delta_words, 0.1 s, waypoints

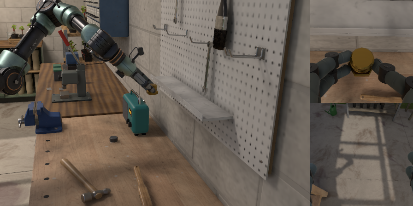R -642 151 334, 21 60 -77, -94 -10 -34, 126, tips 0 -75 146, 12 74 147, -12 74 147. L -12 306 1152, 70 69 20, 25 2 -97, 26, tips 0 22 145, 12 -20 146, -12 -23 146. Camera 651, 1 30 95, 100 -2 0

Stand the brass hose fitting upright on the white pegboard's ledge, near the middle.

L right 20 up 30 near 20 tipnear 1 cw 8 tipright 1 close 14t500484494i500511497m500513496
